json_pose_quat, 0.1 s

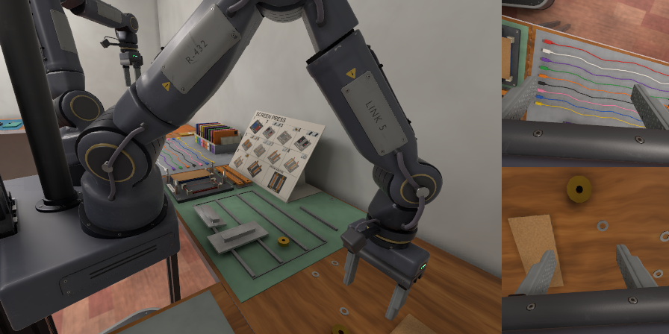R 322 -554 60, 0 1 -100, 17 99 1, 70. L 321 480 365, 0 0 -100, 0 100 0, 110. Base. Camera -60 -624 408, 66 66 -35, 72 -69 4
{"right": {"position": [0.322, -0.554, 0.060], "rotation": [0.002, -0.086, -0.996, -0.003], "gripper": 0.070}, "left": {"position": [0.321, 0.480, 0.365], "rotation": [0.001, 0.000, -1.000, 0.001], "gripper": 0.110}, "base": [0.000, 0.000, 0.000]}

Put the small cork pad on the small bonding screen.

{"right": {"position": [0.317, -0.605, 0.051], "rotation": [0.000, -0.086, -0.996, 0.000]}, "left": {"rotation": [0.000, 0.000, -1.000, 0.000]}}
